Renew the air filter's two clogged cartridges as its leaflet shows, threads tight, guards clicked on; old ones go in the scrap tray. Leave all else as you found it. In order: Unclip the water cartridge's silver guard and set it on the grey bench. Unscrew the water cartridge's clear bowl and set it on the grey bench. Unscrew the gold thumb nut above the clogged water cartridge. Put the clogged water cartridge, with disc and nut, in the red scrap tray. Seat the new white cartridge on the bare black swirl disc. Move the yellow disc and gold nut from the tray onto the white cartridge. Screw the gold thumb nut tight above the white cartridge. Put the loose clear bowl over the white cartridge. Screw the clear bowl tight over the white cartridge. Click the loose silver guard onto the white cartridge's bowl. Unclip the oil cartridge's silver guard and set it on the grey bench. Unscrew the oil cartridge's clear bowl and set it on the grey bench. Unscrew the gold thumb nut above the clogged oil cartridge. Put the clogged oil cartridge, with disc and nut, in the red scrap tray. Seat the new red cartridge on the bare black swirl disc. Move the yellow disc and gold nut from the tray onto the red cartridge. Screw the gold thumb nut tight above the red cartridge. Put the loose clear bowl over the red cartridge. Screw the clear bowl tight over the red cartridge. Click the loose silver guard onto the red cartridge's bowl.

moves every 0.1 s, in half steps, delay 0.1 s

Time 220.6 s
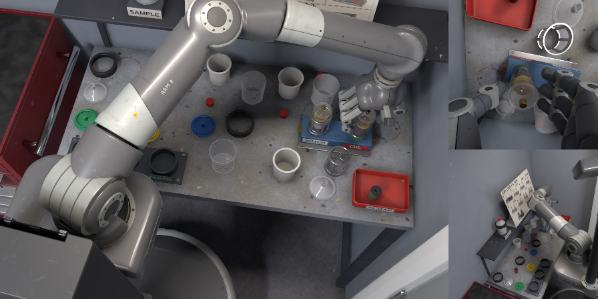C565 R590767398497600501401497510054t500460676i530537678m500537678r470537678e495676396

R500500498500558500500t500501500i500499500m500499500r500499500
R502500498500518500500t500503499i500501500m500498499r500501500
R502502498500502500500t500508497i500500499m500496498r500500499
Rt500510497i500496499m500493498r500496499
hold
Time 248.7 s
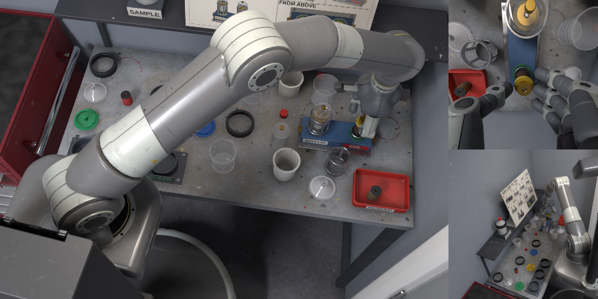C565 R589767398502600506528494596033t500470675i530527678m500527678r470526678e511648358

R498500500500604500500
R498500500500604500500
R500500502500604500500
R499500504500604500500
R500500502500604500500
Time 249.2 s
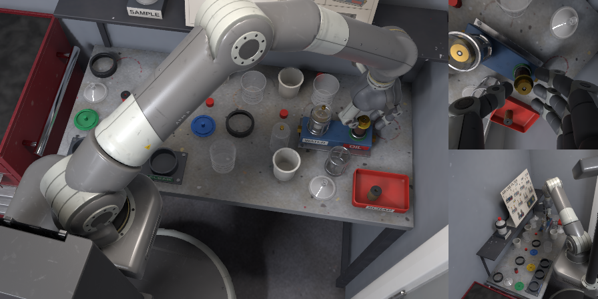C565 R589767398506600501596494527033t500470675i530527678m500527678r470526678e505648369

R500500502500604500500
R500500502500604500500
R502500502498604500500
R500500502498604500500
R502500502500604500500e487536536
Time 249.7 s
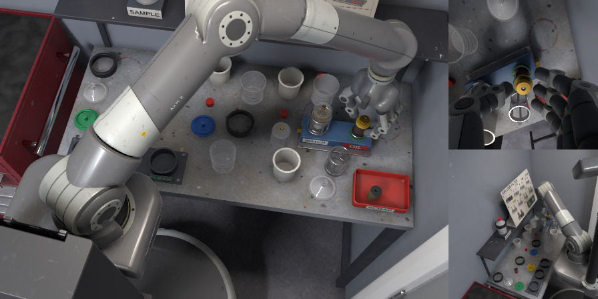C565 R589767399504600495574494433033t500470675i530527678m500527678r470526678e500654380

R502500500500604500500
R502500500500604500500
R502500500500604500500
R500502498500604500500
R500502498500604500500
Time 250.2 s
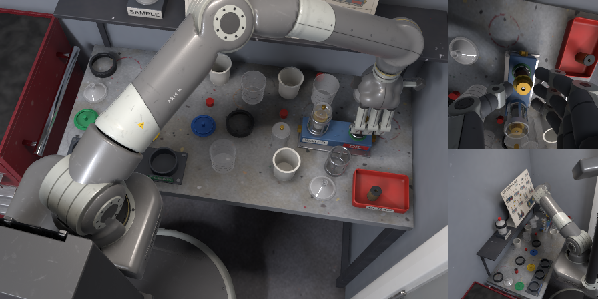C565 R590767399498600494483494402033t500470675i530527678m500527678r470526678e499664388

R502500500500604500500
R502500498500604500500
R500500498500604500500
R500500498500604500500
R500500498500604500500i500499500
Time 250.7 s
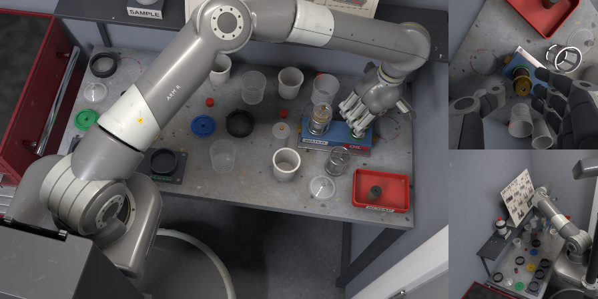C565 R590767399494600499408494462033t500470675i530527678m500527678r470526678e499672392

R500500498500604500500t500508500i500491500m500491500r500492500
R499502496500602500500t500511500i500489500m500488500r500489500
R500500498500576500500t500511500i500495500m500489500
R502500498500534500500t500504501i500495500m500501500r500496501
Rt500502499i500499499m500497498r500501500
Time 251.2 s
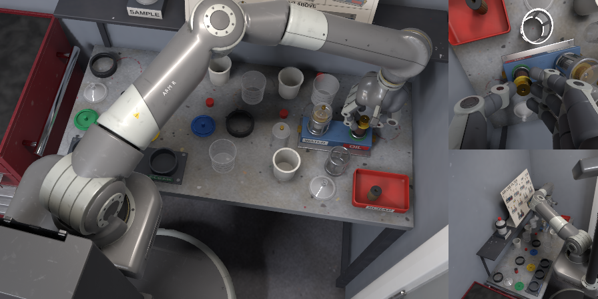C565 R590767398495600503410494544021t500477676i530518678m500522679r470517678e497678396

Rt500505497i500497498m500493497r500500499
R500500500t500508496i500496498m500490497r500497498
Ri500496499m500490497
Rt500508497m500490497
R500498500500472500500
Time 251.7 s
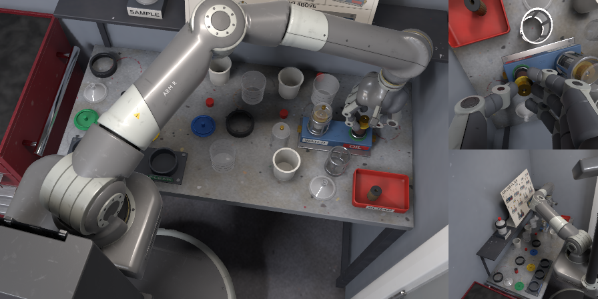C565 R590767398495600503411494544020t500479675i530513676m500523679r470515677e497678395

R502498502500428500500m500489497r500499500
R502498502500402500500i500499500
R499498504500396500500
R499498504500396500500
R497498504500394500500e500480492
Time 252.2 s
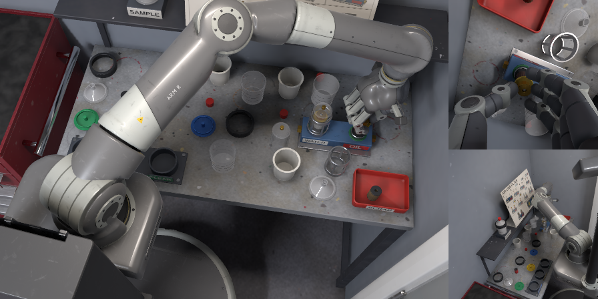C565 R590767399494600499405494470020t500479675i530512676m500523679r470514676e499674392

R495498503500396500500
R495500503500396500500
R496498501500396500500
R494498501500396500500
R494498501500396500500
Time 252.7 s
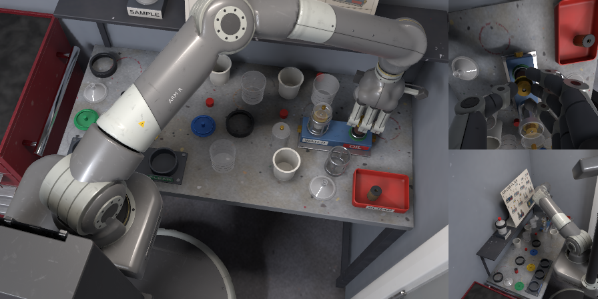C565 R590767399498600494474494404020t500479675i530512676m500522679r470513676e499667389

R494498499500396500500
R494500499500396500500
R493500497500396500500
R494498497500396500500
R495498495500396502500
